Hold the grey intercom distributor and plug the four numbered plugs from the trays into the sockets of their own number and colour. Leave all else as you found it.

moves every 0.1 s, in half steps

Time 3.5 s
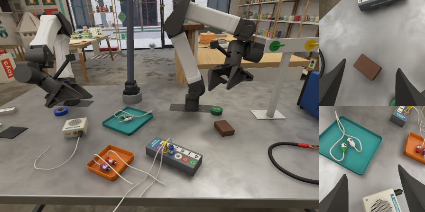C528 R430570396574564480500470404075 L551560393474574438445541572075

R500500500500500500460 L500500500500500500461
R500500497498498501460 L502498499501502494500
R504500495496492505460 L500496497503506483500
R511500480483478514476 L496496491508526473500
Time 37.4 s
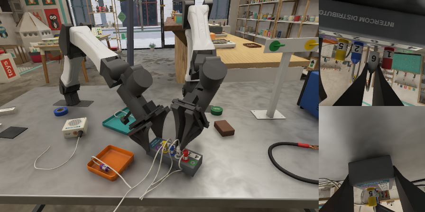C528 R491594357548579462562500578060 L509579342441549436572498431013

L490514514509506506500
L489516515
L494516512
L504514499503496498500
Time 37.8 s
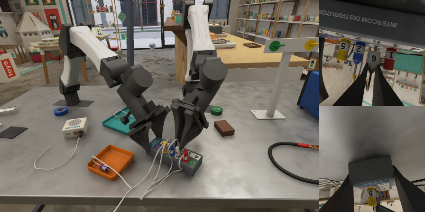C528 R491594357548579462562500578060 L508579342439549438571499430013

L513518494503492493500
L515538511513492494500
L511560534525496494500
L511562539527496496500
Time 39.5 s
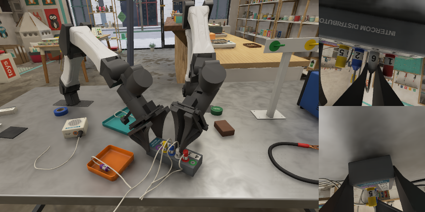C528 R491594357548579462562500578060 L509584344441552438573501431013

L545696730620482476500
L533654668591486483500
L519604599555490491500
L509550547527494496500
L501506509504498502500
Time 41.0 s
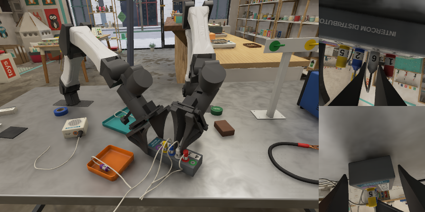C528 R491594357548579462562500578075 L508581342439548437572498430019

R489472513500498503500 L502482496497500500500
R476440532501490504500 L503476498
R463408558504480509460 L506468501
R448392586506468513460 L513450505496496498500
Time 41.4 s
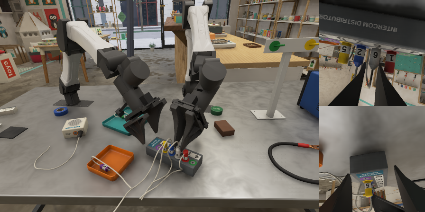C528 R486586363546582467557501582053 L509579343440549437572499430019

R437398608509460516463 L518432512495494496500
R425424626509456520500 L514414517497488495500
R421454637512456524500 L503406522498484494517
R416486645513454525500 L496406525498476494500
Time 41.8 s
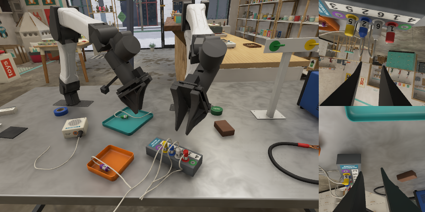C528 R474574383543589482535502594027 L510566346446550432577496436036

R418508644515452524500 L484410526498470494500
R424530632516452523500 L471420518493462497500
R438546613515454518500 L463432509488458501500
R457560582513464515500 L460466506488458504500
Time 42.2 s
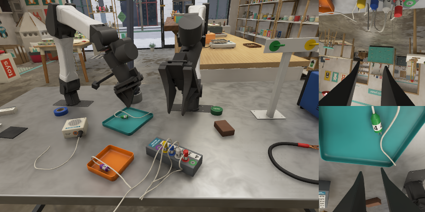C528 R463581403533594500508497600027 L506554349463548421589493454036

R474566553510476510500 L462496505487462506500
R488548528505486504500 L472510502489474505500
R498530514 L483514504
L491508504497496502500
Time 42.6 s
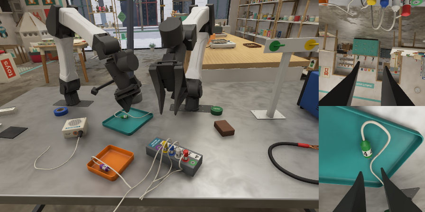C528 R460588407530595505501495600027 L501555349474544414594493468036

R500512507
hold
L498500501
R502506506500498500494
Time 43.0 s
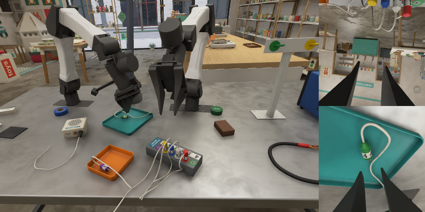C528 R460588408529595505501494600027 L501556349474544414594493468036

R500508503501500502500
R497510500500504503500
R493518497497506507500
R490528497496506508500
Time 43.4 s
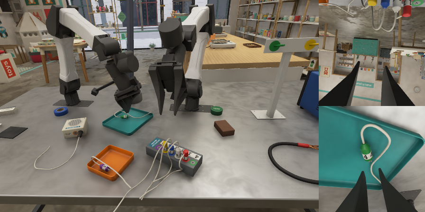C528 R460589407528596503503496600021 L501556349474544414594493468036

R490534500
R494536502
R495536503500502503500
R498534504
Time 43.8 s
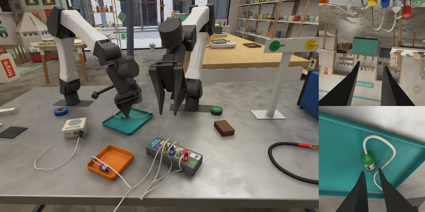C528 R459594407527596502505497600021 L501556349474544414594493468036

R498528504
R500522503
hold
hold
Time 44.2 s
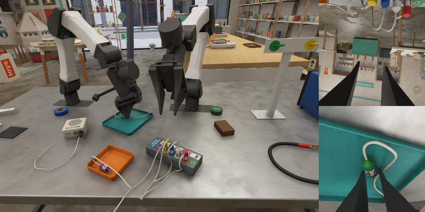C528 R459596407527596502505497600021 L501556349474544414594493468036

R497512502
R497512502501500504479
hold
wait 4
R501486494499500498500 L501502504500498500500
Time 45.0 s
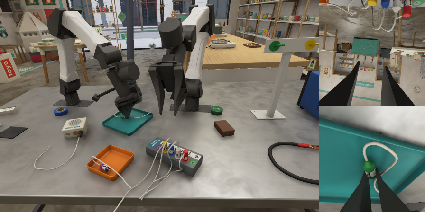C528 R459596407527596502505497600013 L501556349474544414594493468036

R504462488498502497500 L500506507503498500500
R510430483502508496500 L501508509
R517402478509518496500 L503506510
R526386464524546493500 L502504513
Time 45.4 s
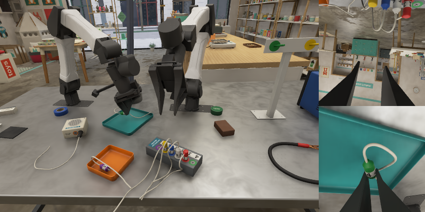C528 R459589405527596503509494599013 L501556350474544414595494468036

R533386452540572491500 L503504515503496500500
R536406443556594492500 L503506525504494502500
R536428440564604494500 L502508538505492504500
R538446436571608496500 L503508552506490505500
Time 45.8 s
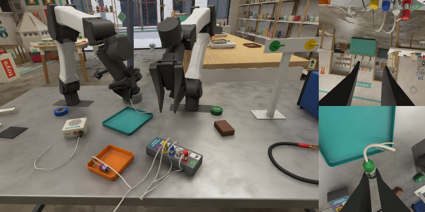C528 R466571397536592513552468579013 L501555353476544414595495471036

R542452428574608497500 L502506562506486505500
R545458422577606497500 L496506571506484508500
R545464419575606496500 L491506577504484509500
R549470417577604495500 L483498580501484512500
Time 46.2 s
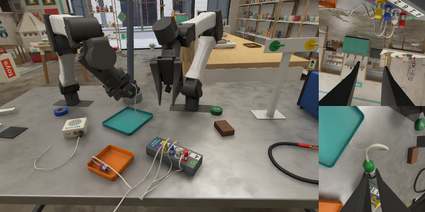C528 R473564385550583525583446514013 L500555364481546413598501479036

R547478418578600496500 L478488577496484512500
R543490423585596499500 L465492569495484511500
R536498433587588502500 L452494556491484511500
R526498447582574501500 L439480538484486516500
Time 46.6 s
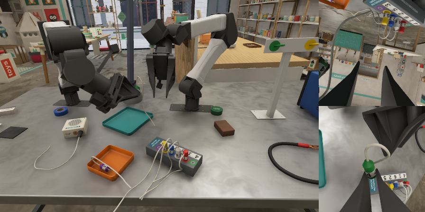C528 R480559372566570528570456444013 L494556376487544411599507489036

R518498463572560501500 L434470525478490521500
R513504474560546502500 L440476513478492518500
R508502484550536501500 L455488505481494511500
R508484487530526498500 L469494498
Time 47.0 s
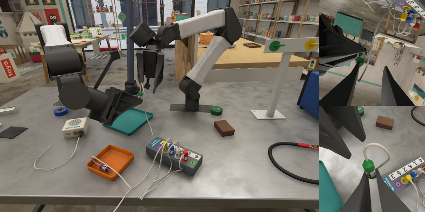C528 R483561367574560531548486413013 L485553379489533406599515493036

R503480493517516496500 L484496494
R499478496 L494500495
hold
hold
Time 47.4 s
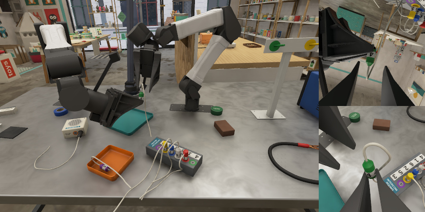C528 R484561366576558531542492410013 L483552379488530405598517493036

hold
hold
hold
hold
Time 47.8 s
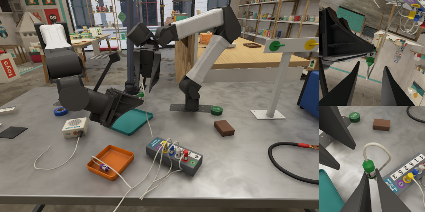C528 R484561366576558531542492410013 L483552379488530405598517493036

hold
hold
hold
hold
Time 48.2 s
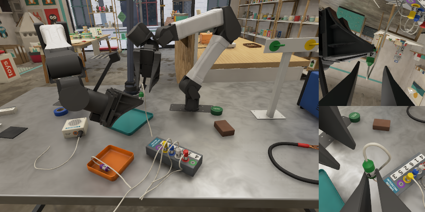C528 R484561366576558531542492410013 L483552379488530405598517493036

hold
L499508496498500497494
L499506491498500497486
L499506481
